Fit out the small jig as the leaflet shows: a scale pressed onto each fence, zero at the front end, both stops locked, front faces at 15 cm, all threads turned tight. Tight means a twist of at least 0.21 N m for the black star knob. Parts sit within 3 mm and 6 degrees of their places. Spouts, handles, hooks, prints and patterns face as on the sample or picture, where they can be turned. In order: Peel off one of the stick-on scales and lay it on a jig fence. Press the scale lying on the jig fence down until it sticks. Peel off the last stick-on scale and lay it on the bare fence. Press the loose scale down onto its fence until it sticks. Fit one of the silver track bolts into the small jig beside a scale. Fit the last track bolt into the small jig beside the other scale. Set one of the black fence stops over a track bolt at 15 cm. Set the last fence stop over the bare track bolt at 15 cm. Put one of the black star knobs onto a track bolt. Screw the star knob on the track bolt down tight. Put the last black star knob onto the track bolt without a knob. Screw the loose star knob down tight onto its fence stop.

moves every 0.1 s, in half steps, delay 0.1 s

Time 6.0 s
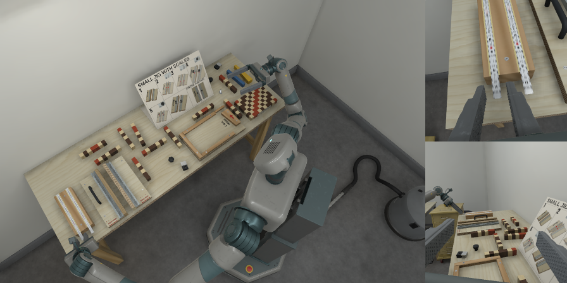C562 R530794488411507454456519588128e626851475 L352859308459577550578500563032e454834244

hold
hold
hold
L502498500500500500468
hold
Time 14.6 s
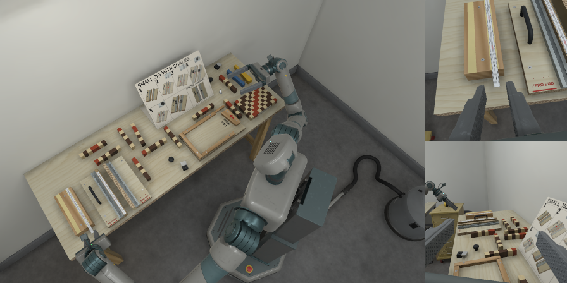C562 R530794488411507454456519588128e626852475 L368846308459576550577500564032e460831234

hold
hold
hold
L494514512
L487528526
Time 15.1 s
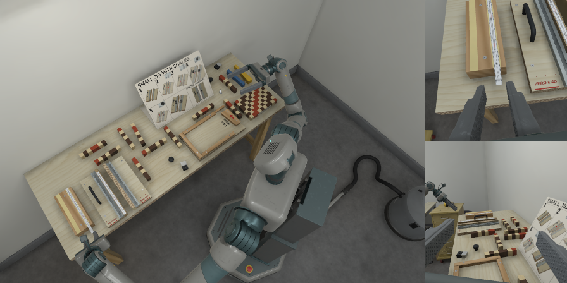C562 R530794488411507454456519588128e626852475 L367847307459577549577500564032e460832234

L479544535
L476550539500502500500
L479546533
L481540527
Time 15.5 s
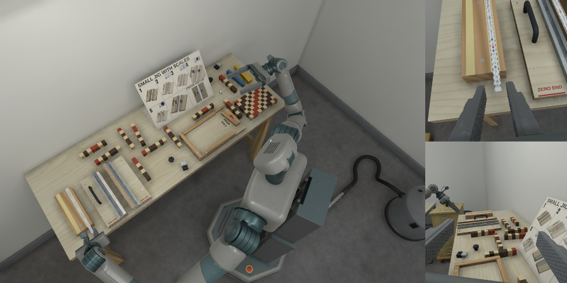C562 R530794488411507454456519588128e626852475 L364854313459577550577500564032e458835239

L485532521
L487528518
L492518512
hold
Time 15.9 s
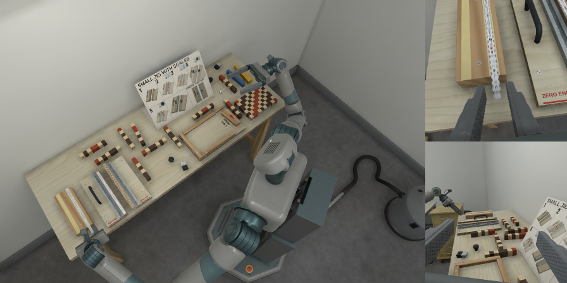C562 R530794488411507454456519588128e626852475 L361859316459577550577500563032e457837242

hold
L500500500
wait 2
L502498500500500500468
hold
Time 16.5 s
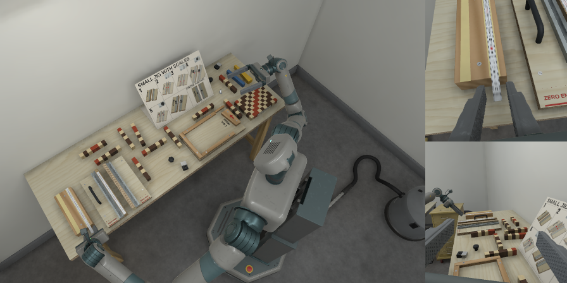C562 R530794488411507454456519588128e626852475 L361859317459577550577500563032e457837243

hold
hold
L502494498
L502476498
L504456500
